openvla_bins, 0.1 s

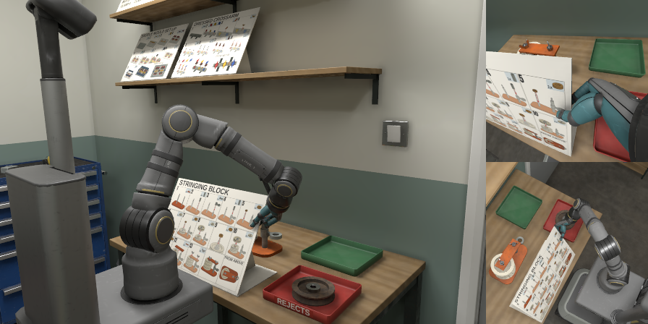R 38 189 1134, -74 58 34, 60 36 71, 0, tips 13 30 104, 15 39 104, 5 38 53. Base. Camera 574, -2 -98 -18

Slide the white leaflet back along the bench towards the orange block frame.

131 128 126 128 129 128 0 128 128 128 128 128 128 128 128 128 128 128 128
